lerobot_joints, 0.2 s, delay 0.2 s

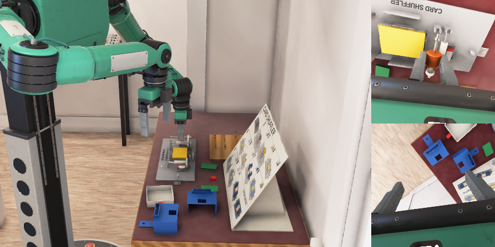R joints 87 36 -97 116 -96 83 -99, 489 -107 352, 0 0 -100, 0 100 0, 110. L joints -18 50 -19 117 36 -79 59, 318 365 78, 0 0 -100, -43 90 0, 24. Torso joints 869. Base. Camera 1129 -1153 902, -42 81 -41, 89 46 0
{"right_j1.pos": 86.9, "right_j2.pos": 35.6, "right_j3.pos": -97.1, "right_j4.pos": 115.6, "right_j5.pos": -96.2, "right_j6.pos": 83.1, "right_j7.pos": -99.4, "right_grip.pos": 100, "left_j1.pos": -18.1, "left_j2.pos": 49.7, "left_j3.pos": -18.9, "left_j4.pos": 117.4, "left_j5.pos": 36.5, "left_j6.pos": -79.0, "left_j7.pos": 58.8, "left_grip.pos": 22, "t1.pos": 869.1, "forward.pos": 0.0, "left.pos": 0.0, "turn_left.pos": 0.0}

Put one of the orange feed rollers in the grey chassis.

{"right_j1.pos": 86.9, "right_j2.pos": 35.6, "right_j3.pos": -97.1, "right_j4.pos": 115.6, "right_j5.pos": -96.2, "right_j6.pos": 83.1, "right_j7.pos": -99.4, "right_grip.pos": 100, "left_j1.pos": -18.1, "left_j2.pos": 48.0, "left_j3.pos": -20.3, "left_j4.pos": 114.7, "left_j5.pos": 33.9, "left_j6.pos": -76.9, "left_j7.pos": 58.6, "left_grip.pos": 0, "t1.pos": 869.1, "forward.pos": 0.1, "left.pos": -0.1, "turn_left.pos": 0.0}
